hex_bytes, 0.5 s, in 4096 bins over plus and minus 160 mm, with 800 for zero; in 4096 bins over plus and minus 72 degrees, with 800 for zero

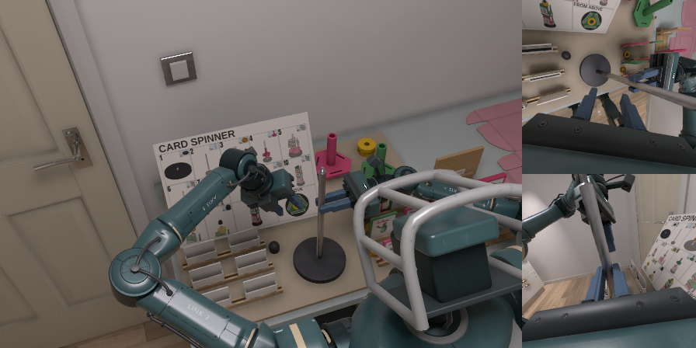R 86 958 799, -96 2 -28, -28 -1 96, 15. L 7 934 776, 47 86 17, 88 -47 -8, 42. Base. Camera 1202, -4 73 69, 100 6 0

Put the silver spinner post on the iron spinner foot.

800800800800800800FFF8C8A953BE9988392D49E3800800800
